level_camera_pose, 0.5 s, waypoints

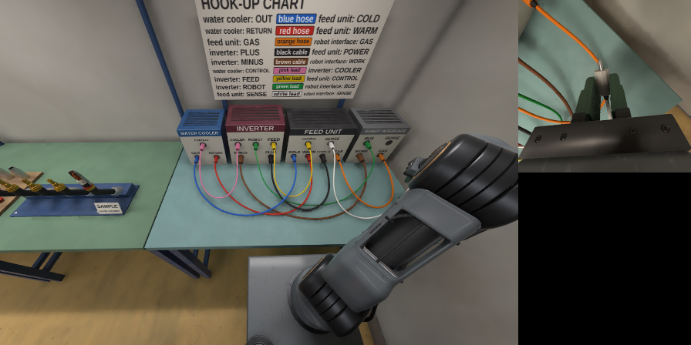R 567 501 391, 25 92 31, 79 0 -61, 16. Base. Camera 628, 0 76 65, 100 0 0
R642625348525592531579500439016 B500500500

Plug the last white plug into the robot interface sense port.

R643621373504592540600499491000
